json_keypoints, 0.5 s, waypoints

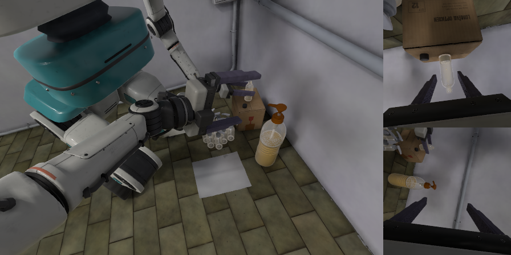R 391 123 504, 50 81 -31, 16 26 95, 128. L 291 503 227, 72 60 -35, -64 77 0, 66. Camera 500 -226 833, -43 49 -76, 84 52 -15
{"right": {"points": [330.3, 25.8, 540.6, 378.7, 103.4, 433.4, 402.7, 142.0, 574.2]}, "left": {"points": [204.1, 431.6, 268.8, 263.1, 536.5, 226.7, 318.3, 470.1, 227.0]}}

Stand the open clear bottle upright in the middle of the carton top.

{"right": {"points": [330.4, 25.7, 540.6, 378.8, 103.3, 433.3, 402.7, 141.9, 574.2]}, "left": {"points": [175.2, 407.2, 329.5, 229.4, 509.5, 276.0, 285.1, 443.7, 276.1]}}
